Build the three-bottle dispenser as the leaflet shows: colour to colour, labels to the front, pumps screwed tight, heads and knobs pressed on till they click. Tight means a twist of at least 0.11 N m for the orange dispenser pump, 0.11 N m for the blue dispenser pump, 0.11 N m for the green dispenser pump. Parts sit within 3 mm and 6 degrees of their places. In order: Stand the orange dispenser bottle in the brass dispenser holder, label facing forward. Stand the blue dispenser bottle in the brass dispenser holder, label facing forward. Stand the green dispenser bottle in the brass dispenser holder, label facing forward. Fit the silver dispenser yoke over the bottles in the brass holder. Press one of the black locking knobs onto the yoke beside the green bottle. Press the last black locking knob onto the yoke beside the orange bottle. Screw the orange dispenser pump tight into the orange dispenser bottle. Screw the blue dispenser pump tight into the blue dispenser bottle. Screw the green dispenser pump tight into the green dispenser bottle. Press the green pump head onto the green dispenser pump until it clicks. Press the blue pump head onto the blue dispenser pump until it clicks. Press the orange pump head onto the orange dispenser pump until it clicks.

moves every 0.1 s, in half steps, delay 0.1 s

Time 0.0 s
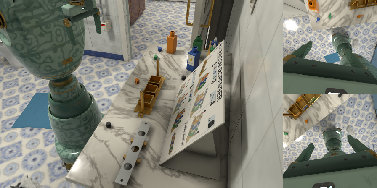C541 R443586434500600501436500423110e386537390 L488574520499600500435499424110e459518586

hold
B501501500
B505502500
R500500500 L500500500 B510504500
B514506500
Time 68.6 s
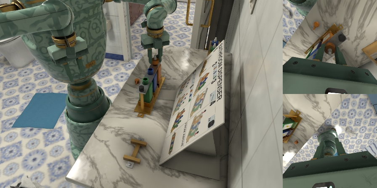C541 R437605398500600500422500437033e374547361 L508625448499600500600501505032e527584517

L500502500502618499500
L500502500502616499500e486536488
L498502501501616497500
L498502501501610497500
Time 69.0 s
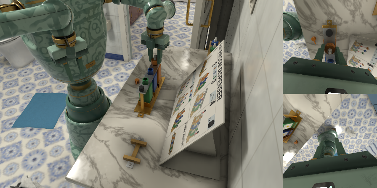C541 R437605398500600500422500437033e374547361 L508625449499600500568501427032e525592515

L500502500502568499500
L500502500500524500500
L500502500500504500500
hold
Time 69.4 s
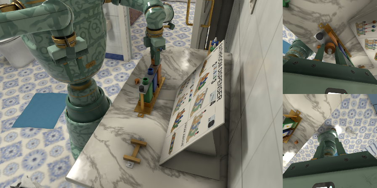C541 R437605398500600500422500437033e374547361 L508625448500600500533500405032e524594515

hold
L498502501500498500512
hold
hold
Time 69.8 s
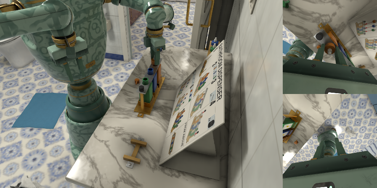C541 R437605398500600500422500437033e375547361 L508625448500600501533501405044e524594515

L500498500
L500498500499492498500
L500498500499452498500
L499498503500410500500e509476507
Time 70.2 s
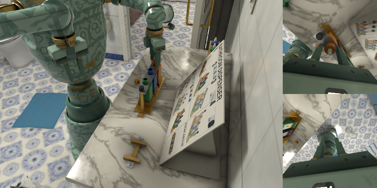C541 R437605398500600500422500437033e374547361 L508625448500600500546500411044e524593515

L499498503498388501500
L498498501498384501500
L500498500498386501500
L500498500498386501500
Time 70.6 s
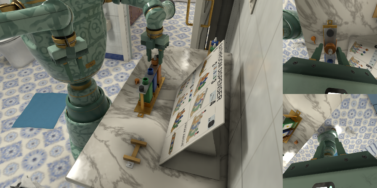C541 R437605398500600500422500437033e374547361 L508625449500600501597501476044e527586517

L498498501500386500500e509472505
L498498501500386500500
L500500500497386499500
L500498500497384499500
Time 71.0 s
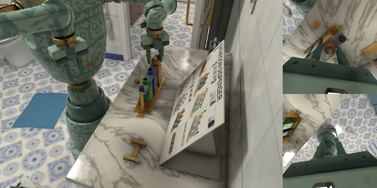C541 R437605398500600500422500437033e375547361 L508625448500600500581500558044e528579517

L498498501498386501500
L498498501500386500500
L498498501500386500500
L500498500498386501500
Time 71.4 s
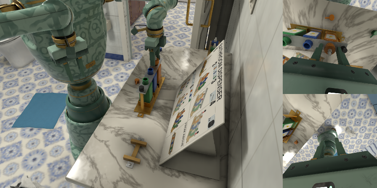C541 R437605398500600500422500437033e375547361 L507625448500600500519500598044e529571518

L500500500498386501500
L500500500498384501500
L498498501500386500500e499476498
L498498501500384500500
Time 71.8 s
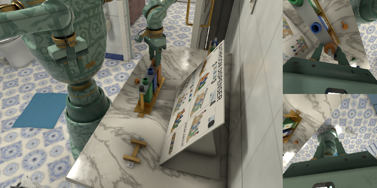C541 R437605398500600500422500437033e374547361 L508625448500600499438501578044e529565518

L500498500498384501500
L500498500498386501500
L500498500498386501500
L500500500500386500500
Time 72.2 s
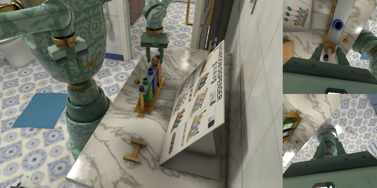C541 R437605398500600500422500437033e375547361 L508625448500600499400500504044e529559517

L498500501500386500500
L498498501498386501500
L501498502498384501500
L501498502498386501500
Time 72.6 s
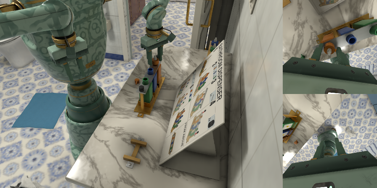C541 R437605398500600500422500437033e375547361 L508625448501600500432500426044e527552516

L498498501498386501500
L498498501498392501500
L500498500500432500500
L500498500500476500500
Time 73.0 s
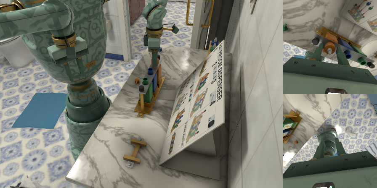C541 R437605398500600500422500437033e375547361 L508625448500600501508501400044e526546514

L498500501500496500500
hold
hold
hold
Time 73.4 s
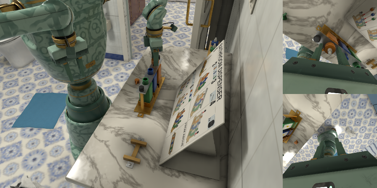C541 R437605398500600500422500437033e375547361 L508625448500600501510501401044e525545514

L501498502500502500460
L501498502500500500460
L500500500500500500467
hold
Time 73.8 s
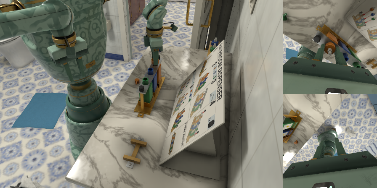C541 R437605398500600500422500437033e374547361 L508625448500600501510501400033e525546514

L500500500500526500500
L500500500500572500500
L498500501500604500500
L498500501500614500500
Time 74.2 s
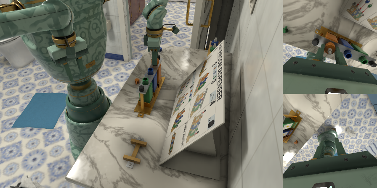C541 R437605398500600500422500437033e374547361 L508625448500600500455500411033e527549515

L500500500502616499500
L500500500502616499500
L500500500500618500500
L500500500500616500500
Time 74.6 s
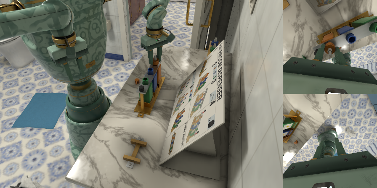C541 R437605398500600500422500437033e374547361 L508625448500600500406500467033e528557517

L498500501502616499500
L498500501501618497500
L499500503502616499500
L499500503502616499500
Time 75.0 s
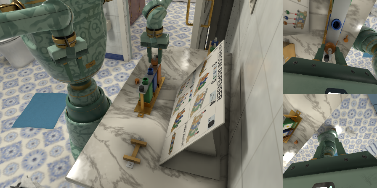C541 R437605398500600500422500437033e374547361 L507625448500600500420500560033e529563518

L499500503500614500500
L498500501500616500500
L498500501502616499500
L498500501502618499500
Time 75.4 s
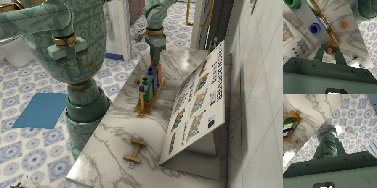C541 R437605398500600500422500437033e374547361 L507625448499600500483500599033e529570518

L499500503502616499500
L499500503500616500500e497536497
L501502502502618499500
L501502502502616499500
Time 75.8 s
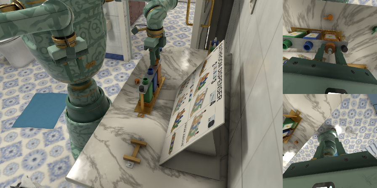C541 R437605398500600500422500437033e374547361 L507625448499600500566501576033e529577518

L501502502502614499500
L499502503502614499500
L499502503502616499500e491538493
L501502502502616499500
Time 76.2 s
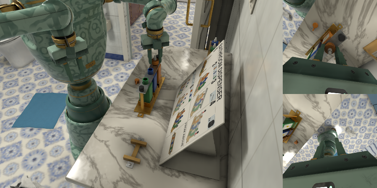C541 R437605398500600500422500437033e374547361 L508625448500600500599500488033e527584517

L501502502502616499500
L500502500502614499500
L500502500502600499500
L500502500502576499500e489528494
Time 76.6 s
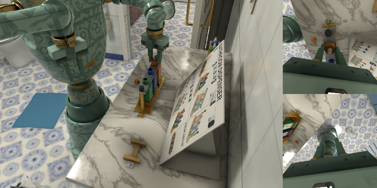C541 R437605398500600500422500437033e374547361 L508625448500600500562500422033e525591516

L501500502500558500500
L501500502500552500500
L500502500502540499500
hold
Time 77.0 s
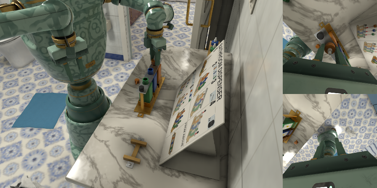C541 R437605398500600500422500437033e374547361 L508625448500600501534501406033e523594515

hold
hold
L501500502499502498511
hold
L499500503500500500500
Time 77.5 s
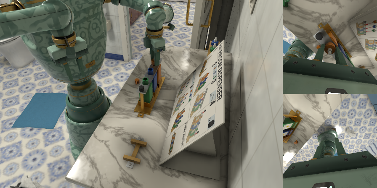C541 R437605398500600500422500437033e375547361 L508626448500600500533500405044e523595515

L498500501
L498484501
L500458500
L512436508500486500500
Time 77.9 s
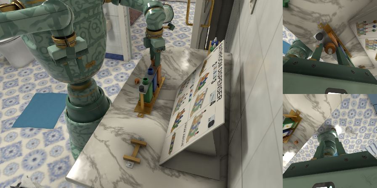C541 R437605398500600500422500437033e374547361 L508623449500600501533500406044e525591514

L534426520500462500500
L557434533498436501500
L574452543498410501500
L583470548498396501500e510458561
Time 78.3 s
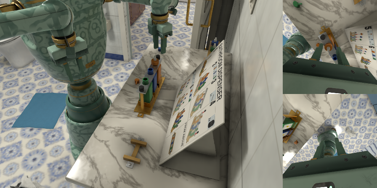C541 R437605398500600500422500437033e374547361 L517610453500600500564500423044e529576523

L583480548500392500500e506468556
L585486549500390500500
L586488551500390500500
L586490551499392498500
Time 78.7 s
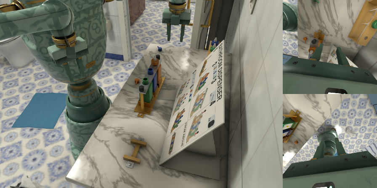C541 R437605398500600500422500437033e374547361 L535606464499600500600501494044e530569534

L586494551499392498500
L588496550500390500500
L588498550500390500500
L585500549499394498500
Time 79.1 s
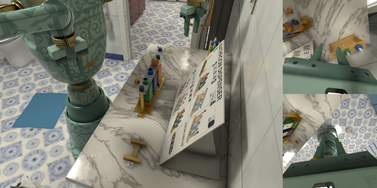C541 R437605398500600500422500437033e374547361 L554605474499600500572501569044e529565540

L585502549501392497500
L585506549501392497500
L585512547499392498500
L577524544499408498500
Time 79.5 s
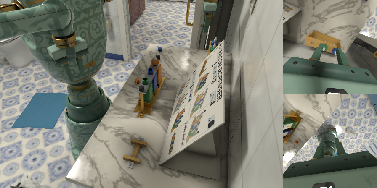C541 R437605398500600500422500437033e374547361 L573606485499600500499500600044e529563540

L566538538501432497500
L543542525501462497500
L519534509501484497500
L504520500
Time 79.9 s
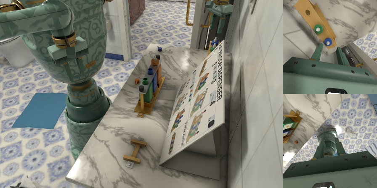C541 R438605398500600500422500437033e374547361 L586614492500600500456500590044e530566537

hold
L498500501500502500500
hold
hold
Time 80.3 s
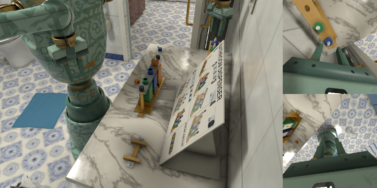C541 R437605398500600500422500437033e374547361 L586615492500600500456500590044e530566537

hold
L500514496500500500506
L503532492
L504550494
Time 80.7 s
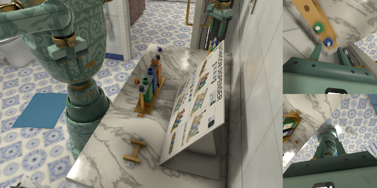C541 R437605398500600500422500437033e374547361 L586618491500600500456500590050e530568536

L501558497
L500548500
L498528501
L498510501
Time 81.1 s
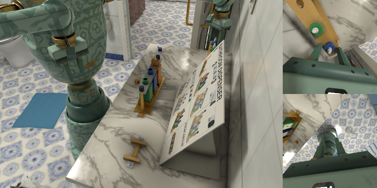C541 R437605398500600500422500437033e374547361 L586628490500600500456500590050e530572536

hold
L500500500
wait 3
L498498501500500500460
L498498501500500500460
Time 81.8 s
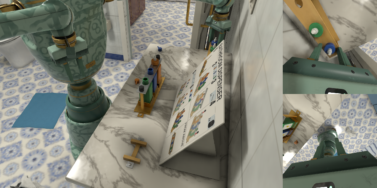C541 R437605398500600500422500437033e374547361 L586629490500600500456500590038e530573536

L498498501500500500462
hold
L500484500
L500456500
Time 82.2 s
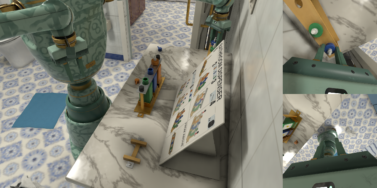C541 R437605398500600500422500437033e374547361 L586628490500600500456500590032e530572536

L498422501
L498392501e498446496
L498374501
L498368501
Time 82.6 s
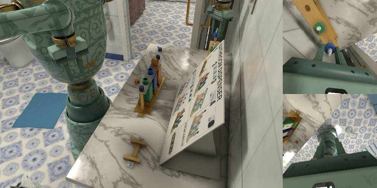C541 R437605398500600500422500437033e375547361 L586606491500600499456501590032e530562535

L489384494500494500500
L475406482500486500500
L451430466500460500500
L423456445501424502500
